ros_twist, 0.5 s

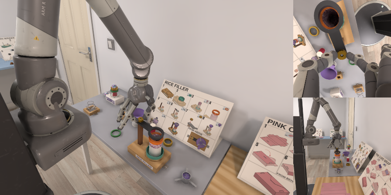R 370 -155 207, 0 0 -100, -86 50 0, 22, tips 0 -24 176, 30 108 171, 0 21 177, -30 95 176. Camera -120 -501 654, 73 47 -49, 56 -83 3

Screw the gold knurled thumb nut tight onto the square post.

twist: {linear: {x: -0.002, y: -0.003, z: 0.001}, angular: {x: 0.00, y: 0.00, z: 1.54}}
gripper: {position: 0.030}
thumb: {thumb_x: 0.000, thumb_y: -0.015, thumb_z: 0.002}
index: {index_x: 0.000, index_y: 0.000, index_z: 0.000}
middle: {middle_x: 0.000, middle_y: 0.014, middle_z: 0.002}
ring: {ring_x: 0.000, ring_y: 0.000, ring_z: 0.000}
